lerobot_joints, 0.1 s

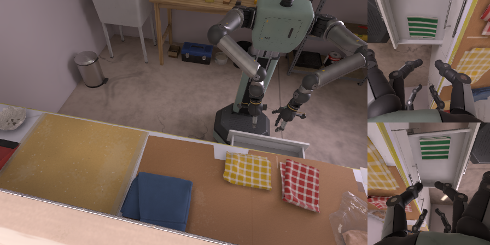R joints 103 22 -116 93 -55 7 -18, 590 -59 944, 14 19 -97, -99 2 -14, 24, tips 0 -22 145, 23 103 129, 0 20 147, -23 103 129. L joints 100 25 -110 92 -60 5 -23, 593 68 946, 13 -19 -97, 99 -1 14, 25, tips 0 22 145, 23 -103 129, 0 -21 146, -23 -103 129. Torso joints 764. Base. Camera 1448 -295 1979, -60 -12 -79, -21 98 1
{"right_j1.pos": 103.4, "right_j2.pos": 22.4, "right_j3.pos": -116.1, "right_j4.pos": 93.3, "right_j5.pos": -55.4, "right_j6.pos": 6.7, "right_j7.pos": -17.6, "right_grip.pos": 19, "right_thumb_x.pos": 0.0, "right_thumb_y.pos": -21.9, "right_thumb_z.pos": 144.7, "right_index_x.pos": 23.0, "right_index_y.pos": 102.6, "right_index_z.pos": 129.0, "right_middle_x.pos": 0.0, "right_middle_y.pos": 20.1, "right_middle_z.pos": 147.0, "right_ring_x.pos": -23.0, "right_ring_y.pos": 102.6, "right_ring_z.pos": 129.1, "left_j1.pos": 99.8, "left_j2.pos": 24.8, "left_j3.pos": -110.2, "left_j4.pos": 91.9, "left_j5.pos": -60.4, "left_j6.pos": 5.3, "left_j7.pos": -23.2, "left_grip.pos": 20, "left_thumb_x.pos": 0.0, "left_thumb_y.pos": 22.2, "left_thumb_z.pos": 144.9, "left_index_x.pos": 23.0, "left_index_y.pos": -102.6, "left_index_z.pos": 128.8, "left_middle_x.pos": 0.0, "left_middle_y.pos": -20.7, "left_middle_z.pos": 146.4, "left_ring_x.pos": -23.0, "left_ring_y.pos": -102.5, "left_ring_z.pos": 129.1, "t1.pos": 764.0, "forward.pos": 0.0, "left.pos": 0.0, "turn_left.pos": 0.0}

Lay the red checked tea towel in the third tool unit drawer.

{"right_j1.pos": 103.0, "right_j2.pos": 22.2, "right_j3.pos": -116.7, "right_j4.pos": 93.1, "right_j5.pos": -54.6, "right_j6.pos": 6.3, "right_j7.pos": -17.6, "right_grip.pos": 19, "right_thumb_x.pos": 0.0, "right_thumb_y.pos": -22.7, "right_thumb_z.pos": 144.5, "right_index_x.pos": 23.0, "right_index_y.pos": 102.1, "right_index_z.pos": 129.4, "right_middle_x.pos": 0.0, "right_middle_y.pos": 20.1, "right_middle_z.pos": 147.1, "right_ring_x.pos": -23.0, "right_ring_y.pos": 103.1, "right_ring_z.pos": 129.4, "left_j1.pos": 99.6, "left_j2.pos": 24.5, "left_j3.pos": -111.0, "left_j4.pos": 91.6, "left_j5.pos": -59.5, "left_j6.pos": 5.2, "left_j7.pos": -23.2, "left_grip.pos": 20, "left_thumb_x.pos": 0.0, "left_thumb_y.pos": 22.3, "left_thumb_z.pos": 144.7, "left_index_x.pos": 23.0, "left_index_y.pos": -102.7, "left_index_z.pos": 128.7, "left_middle_x.pos": 0.0, "left_middle_y.pos": -20.4, "left_middle_z.pos": 146.3, "left_ring_x.pos": -23.0, "left_ring_y.pos": -102.2, "left_ring_z.pos": 129.6, "t1.pos": 785.9, "forward.pos": 0.0, "left.pos": -0.1, "turn_left.pos": 0.0}
